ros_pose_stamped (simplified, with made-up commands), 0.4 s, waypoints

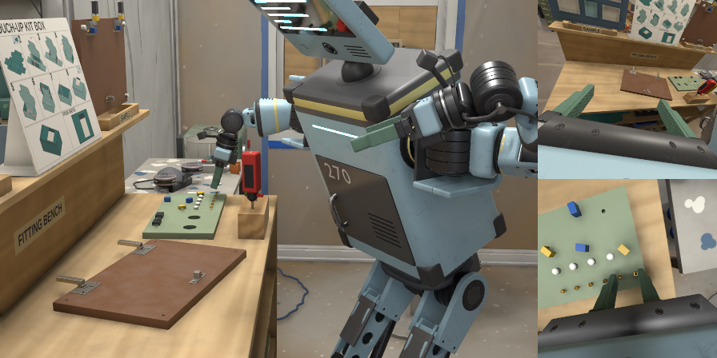R 113 -704 62, 23 -15 -96, -55 -83 0, 35. L 330 331 396, 61 -69 -39, -75 -66 -1, 110. Base. Camera 1011 1200 600, -48 -84 -24, -87 50 0
right_pose: {position: {x: 0.1132, y: -0.7041, z: 0.0616}, orientation: {x: 0.949, y: -0.285, z: 0.132, w: 0.038}}
right_gripper: {position: 0.0349}
left_pose: {position: {x: 0.3296, y: 0.3314, z: 0.3965}, orientation: {x: 0.759, y: -0.347, z: 0.503, w: 0.226}}
left_gripper: {position: 0.1100}
base: {forward: 0.0000, left: 0.0000, turn_left: 0.000}

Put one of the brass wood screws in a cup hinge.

right_pose: {position: {x: 0.1043, y: -0.7125, z: 0.0615}, orientation: {x: 0.949, y: -0.284, z: 0.134, w: 0.039}}
left_pose: {position: {x: 0.3297, y: 0.3315, z: 0.3970}, orientation: {x: 0.759, y: -0.347, z: 0.503, w: 0.226}}
base: {forward: -0.0002, left: 0.0000, turn_left: 0.000}
